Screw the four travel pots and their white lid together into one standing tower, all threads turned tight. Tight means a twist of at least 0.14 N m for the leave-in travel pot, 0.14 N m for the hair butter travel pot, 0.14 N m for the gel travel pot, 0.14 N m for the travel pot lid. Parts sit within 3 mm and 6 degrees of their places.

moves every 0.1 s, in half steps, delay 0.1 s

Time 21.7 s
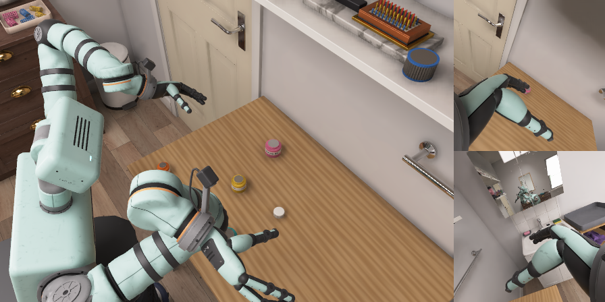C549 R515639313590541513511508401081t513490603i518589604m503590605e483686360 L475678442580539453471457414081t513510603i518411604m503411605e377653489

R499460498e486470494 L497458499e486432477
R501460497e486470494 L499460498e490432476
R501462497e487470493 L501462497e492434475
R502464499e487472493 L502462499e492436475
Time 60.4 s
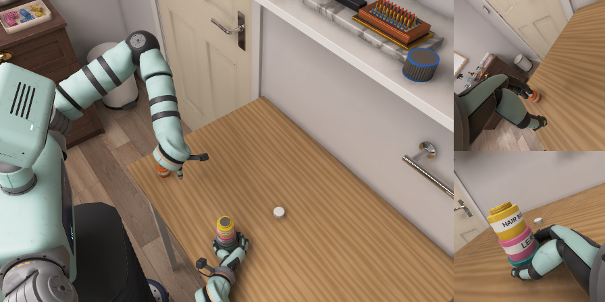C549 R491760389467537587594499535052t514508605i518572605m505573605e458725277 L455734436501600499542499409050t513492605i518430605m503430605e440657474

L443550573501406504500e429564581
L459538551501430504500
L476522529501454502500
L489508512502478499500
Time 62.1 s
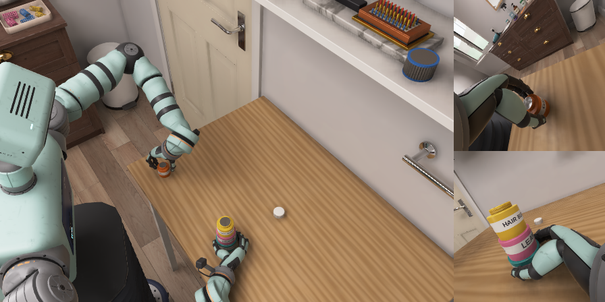C549 R491760389467537587594499535052t514508605i518572605m505573605e458724277 L441757454500600499594500465042t513488605i518434605m503434606e424678493

L497498499t499496500i500505500m500506500
Lt500496500m500506500
Lt500501500i500504501m500506500
Lt500497499i499501500m500502499
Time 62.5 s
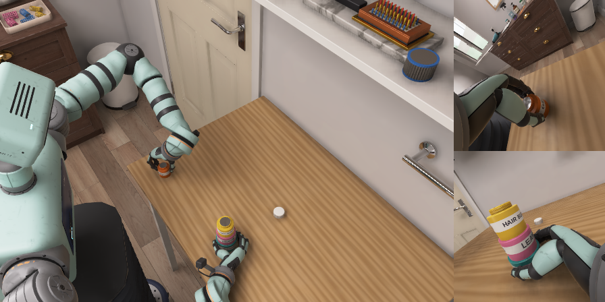C549 R491760389467537587594499535052t514508605i518572605m505573605e458724277 L441758454500600499594500465035t513486605i518439605m503439606e424679493

Lt501489498i499504499m500503498
Lt501481496i499508498m500504498
Lt501481496i500510497m500506498
L498490501t501482496i500511497m500507498
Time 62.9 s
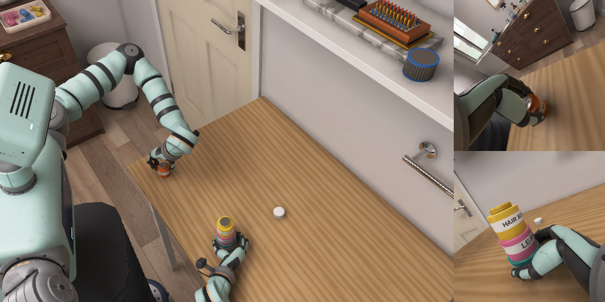C549 R491760389467537587594499535052t514508605i518572605m505573605e458724277 L441758454500600499594500465032t513484604i517439605m503439605e424679493

L498478501m501508498
L501456497500494500500
L506430492500482500500
L514414479500470500500
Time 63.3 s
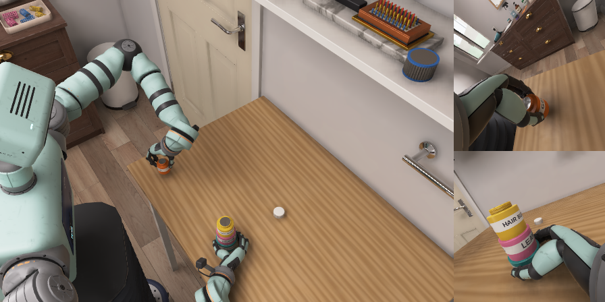C549 R491760389467537587594499535052t514508605i518572605m505573605e458724277 L442751454500600499595500468032t513484604i518440605m504439605e423676494

L526408462500460500500
L541410445501454502500
L555418428501452502500
L561440416500452500500
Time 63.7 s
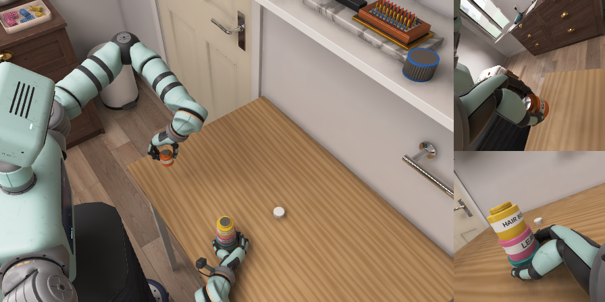C549 R491760389468537587594499535052t514508605i518572605m505573605e458724277 L449731444500600500600500499032t513484604i518440605m504439605e424669493

L566466410498452501500
L568484409498452501500
L569492407499452498500
L569498407499450498500
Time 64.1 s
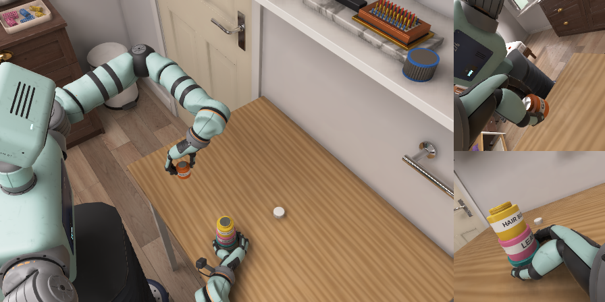C549 R491760389467537587594500535052t514508605i518572605m505573605e458724277 L464724425499600501594500535032t513484604i518440605m504439605e436673483

L567500407497450499500
L565498408497452499500
L566498410499452498500
L562502417499450496500
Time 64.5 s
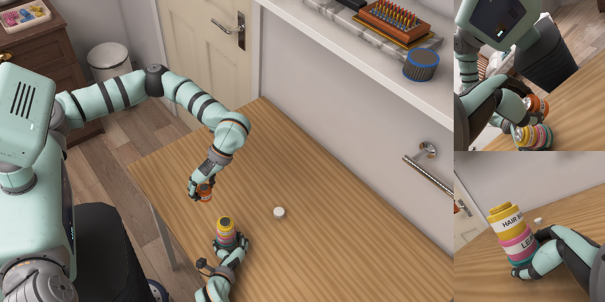C549 R491760389467537587594499535052t514508605i518572605m505573605e458724277 L479724404499600500575501566032t513484604i518440605m504439605e446680469

L552504431499452496500
L537504451499460498500
L523504467497470497500
L511504482497482497500
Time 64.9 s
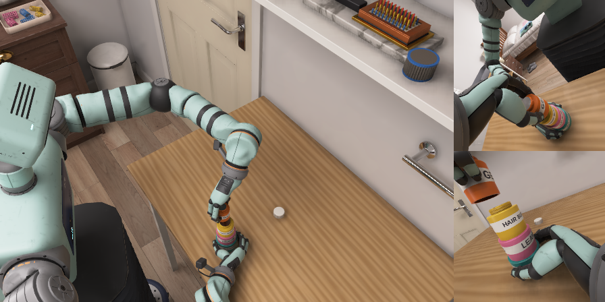C549 R491760389467537587594499535052t514508605i518572605m505573605e458725277 L490725391499600501550500587032t513484604i518440605m504439605e451684459

L502500493499492498500
hold
hold
L498504501
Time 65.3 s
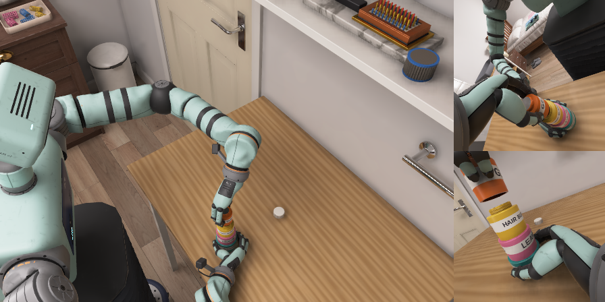C549 R491760389467537587594499535052t514508605i518572605m505573605e458724277 L491726389500600500545500589032t513484604i518440605m504439605e451686458

L498510501t500482496m500507498
L498512501
L496512501
L496508501
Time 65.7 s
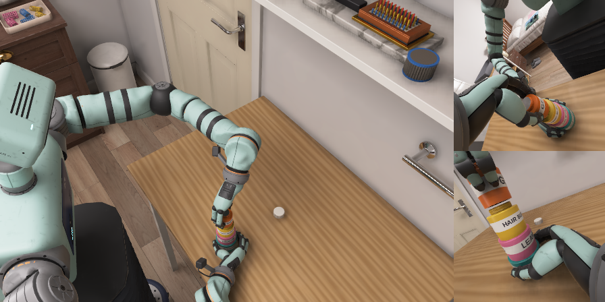C549 R491760389467537587594499535052t514508605i518572605m505573605e458725277 L491728389500600500545500589032t512484604i518440605m504439605e451687458

L498504501500506500500
L498500501500540500500
L499500503499576498500
L500500500500594500500
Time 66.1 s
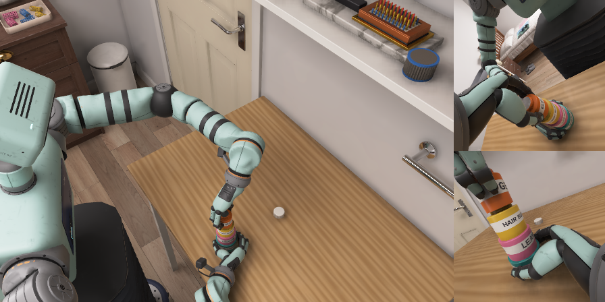C549 R491760389468537587594499535052t514508605i518572605m505573605e458724277 L491730389500600500563500578032t512484604i518440605m503439605e452686455

L501500502502600499500
L499500503502602499500
L498500501500602500500
L498500501499600498500
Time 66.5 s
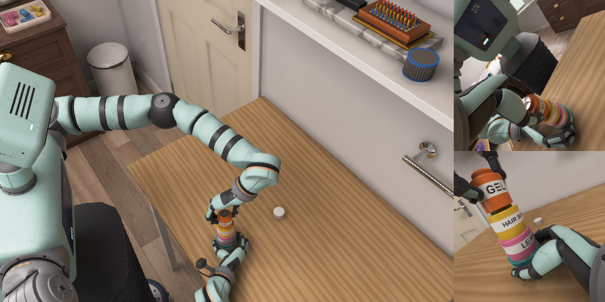C549 R491760389467537587594499535052t514508605i518572605m505573605e458725277 L491730390500600499599500513032t513484604i518440605m503439605e457675434

L498500501501602497500
L499500503502602499500
L498500501502602499500
L498500501502602499500
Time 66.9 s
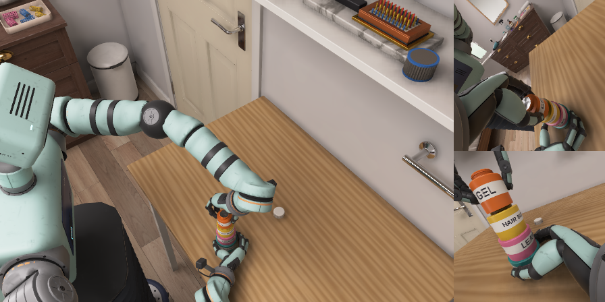C549 R491760389467537587594499535052t514508605i518572605m505573605e458725277 L492730390500600499580499440032t513484604i518440605m503439605e455667418

L498500501502602499500
L498500501502602499500e495466518
L498500501500602500500
L500500500500600500500
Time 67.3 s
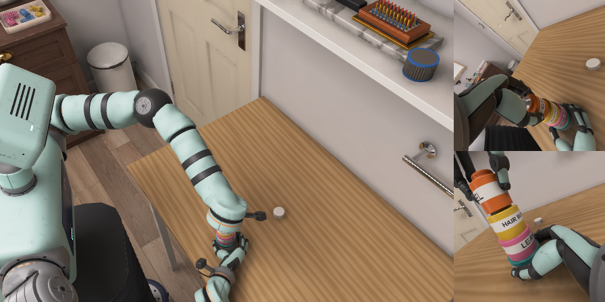C549 R491760389468537587594499535052t514508605i518572605m505573605e458725277 L492730389500600500515500401032t513484604i518440605m503440605e453658418

L498500501500600500500
L498500501500602500500
L498500501500602500500
L498500501498602501500
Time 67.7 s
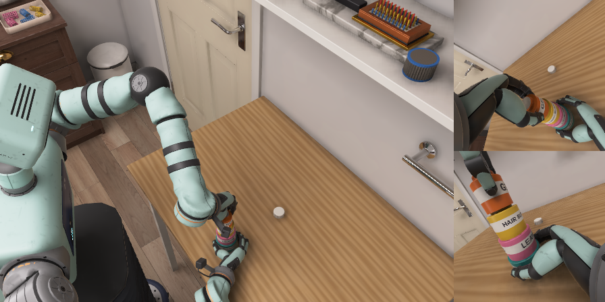C549 R491760389468537587594499535052t514508605i518572605m505573605e458725277 L492730389500600500441500419032t513484604i518441605m503440605e452650427

L498500501498602501500e492496582
L496500501500602500500
L496500501499602498500
L496500501498600501500
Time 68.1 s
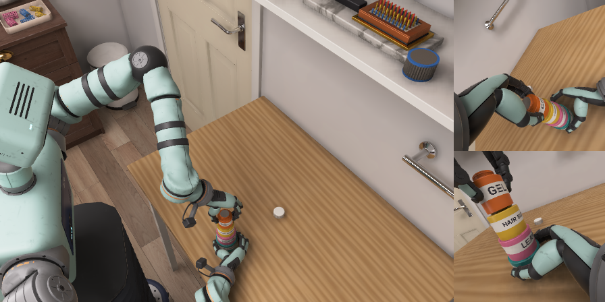C549 R491760389468537587594500535052t514508605i518572605m505573605e458724277 L492730388500600500401500483032t513484604i518441605m503440605e450647444

L496500501498598501500t499486498i500507499m500505499
L496500501497586499500t500495500i500502500m500502500
L497500503497566499500t500501500i500499500m500499500
L499500503498536501500t500501500i500499500m500499500
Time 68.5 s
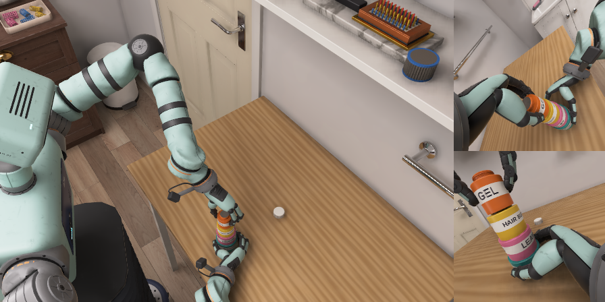C549 R491760389468537587594499535052t514508605i518572605m505573605e458724277 L491730388500600500413500549033t513485605i518440605m503439605e446650459

Rt500532493m499489498 L498500501500512500500t500502500i500498500m500498500
L498498501t499502500i500498500m500497500
Lt499504500i500495500m500494500
Li500495500
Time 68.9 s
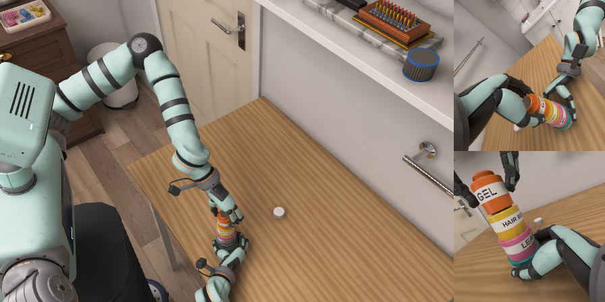C549 R491760389468537587594499535052t514508605i518572605m504573605e458724277 L492730388500600500418500558038t513488605i518437605m503436605e445650461

Lt500501500
L498498501500482500500
L498498501500446500500i499499500
L498498501500416500500
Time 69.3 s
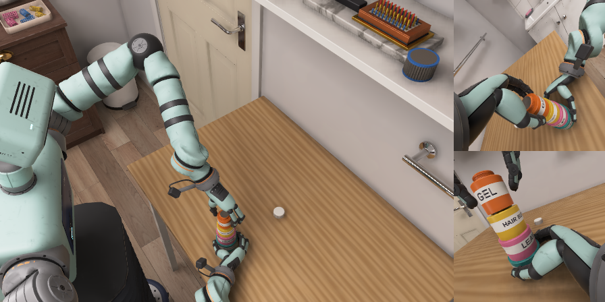C549 R491760389468537587594499535052t514508605i518572605m504573605e458724277 L492730389500600500412500548045t513490605i518433605m503432605e445650460

L501498502500402500500
L500496500500400500500i500499500
L500496500502398499500
L499496503502398499500
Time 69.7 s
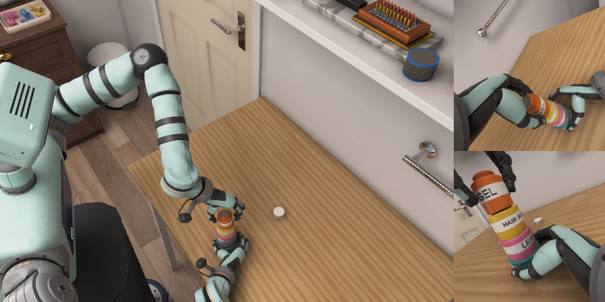C549 R491760389468537587594499535052t514508605i518572605m504573605e458724277 L492730389499600499403499477045t513490605i517432605m503432605e449649448

L499496503502398499500
L499496503502398499500
L497498503502398499500
L497498503502400499500
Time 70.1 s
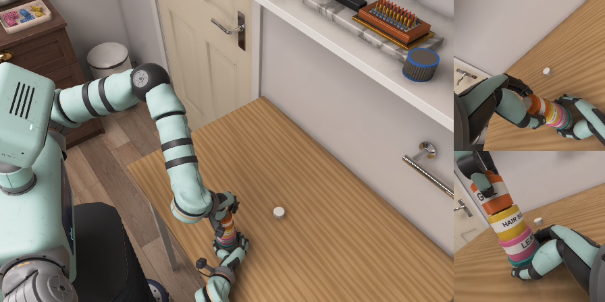C549 R491760389468537587594499535052t514508605i518572605m504573605e458724277 L492730389500600499448500415045t513490605i518432605m503432605e452650430

L497498503500400500500
L497498503500400500500
L497496503501400502500
L496496501500400500500
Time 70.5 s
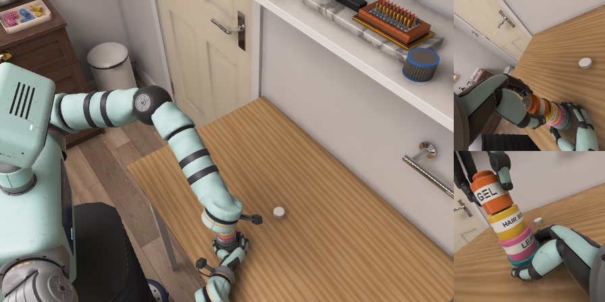C549 R491760389468537587594499535052t514508605i518572605m504573605e458725277 L492730390500600500523500403045t513490605i518432605m503432605e453657419

L494498502500400500500
L495498504500402500500e510550505
L497498503500402500500
L497498503500402500500
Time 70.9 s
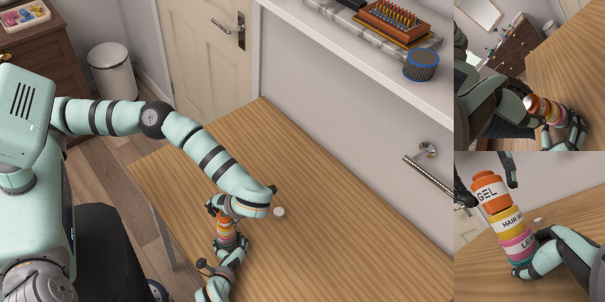C549 R491760389468537587594499535052t514508605i518572605m504573605e458725277 L492730389500600500585500447045t513490605i518432605m503432605e455666417

L494498502500400500500
L494498502498400501500
L496498501498402501500
L496498501499400498500
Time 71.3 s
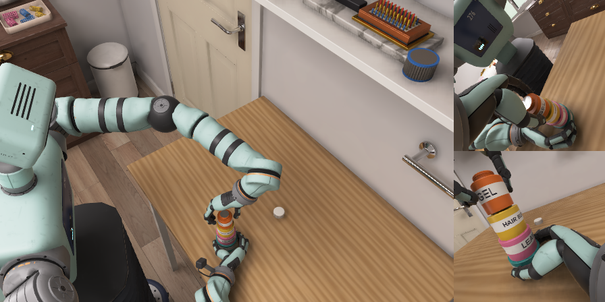C549 R491760389468537587594499535052t514508605i518572605m504573605e458725277 L491730389500600500598500522045t513490605i518432605m503432605e457674430

L496496501499400498500
L496494501497408499500t500495500i500505500m500505500
L498496501496422499500
L497496499496446499500t500495500i500505500m500505500e479538546
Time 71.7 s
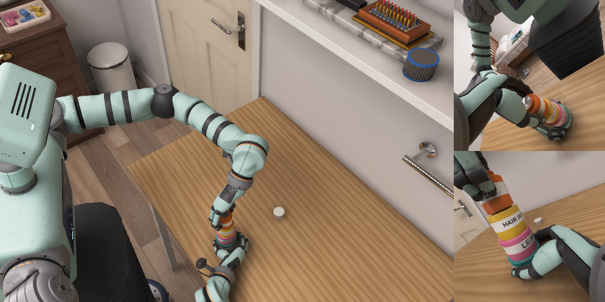C549 R491760389468537587594499535052t514508605i518572605m504573605e458725277 L491730389500600501558499581041t513488605i518434605m503434605e453684452

L497496499497476499500t500496500i500504500m500505500
L498498501499494498500t500496500i500504500m500500499
L498498501t500500499i500500501m500501500
Lt500494499i500503500m500503499
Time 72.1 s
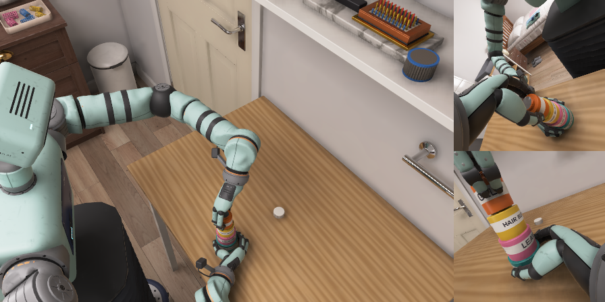C549 R491760389467537587594499535052t514508605i518572605m504573605e458724277 L491730389500600500543500590035t513485605i518438605m503437605e451689458

L498498501500518500500t501487498i500508499m500506499
L498500501500556500500t501482496i500511497m500507498
L498498501499584498500
L500498500499594498500t501482496i499512497m501508498
